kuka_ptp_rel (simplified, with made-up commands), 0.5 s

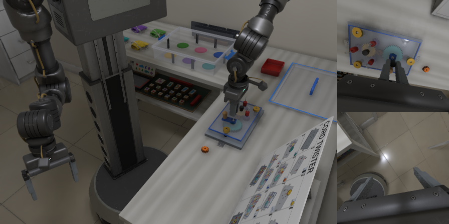R joints -12 -2 23 127 7 -99 -29, 333 -402 96, 23 -13 -97, -1 -99 13, 110. L joints 81 34 -122 108 -56 -18 1, 424 255 91, 0 0 -100, 34 -94 0, 15. Torso joints 869. Base. Camera 954 -413 789, -63 44 -64, 60 80 -4

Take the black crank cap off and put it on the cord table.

R: PTP_REL {A1 -0.02, A2 -0.08, A3 0.11, A4 0.05, A5 0.07, A6 0.02, A7 -0.19}
L: PTP_REL {A1 0.89, A2 0.11, A3 0.28, A4 5.45, A5 -2.11, A6 -2.04, A7 4.87}
L: GRIP(0.1)
